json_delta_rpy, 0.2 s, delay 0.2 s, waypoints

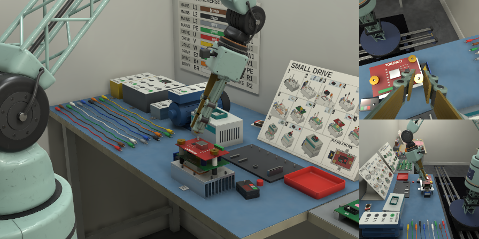R 679 257 165, -38 17 -91, 43 90 -1, 22. Base. Camera -235 -977 734, 53 78 -34, 82 -57 -3

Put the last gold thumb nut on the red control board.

{"arm": {"position": {"x": -3.2, "y": -0.2, "z": -6.5}, "rotation": {"roll": 0.6, "pitch": 0.3, "yaw": 1.5}, "grip": 0.07}, "base": {"forward": -0.1, "left": -0.1, "turn_left": 0.0}}
